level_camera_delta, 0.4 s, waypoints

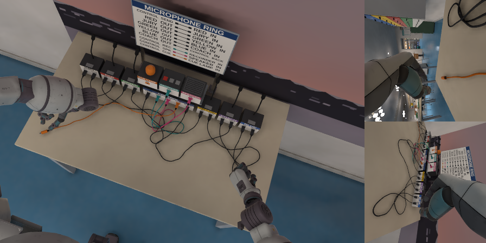R 361 1263 235, 54 70 46, -65 0 76, 11, tips 21 35 153, 23 80 155, 9 54 92. L -513 1378 467, -50 58 -64, 82 9 -56, 11, tips 21 -36 153, 23 -81 155, 9 -54 92. Base. Camera 1477, 7 94 34, 100 -7 0

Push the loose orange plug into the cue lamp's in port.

R501499500500500500499t499500500i500500500m500500500 L484510496501536501501t500500500i500501500m500500500
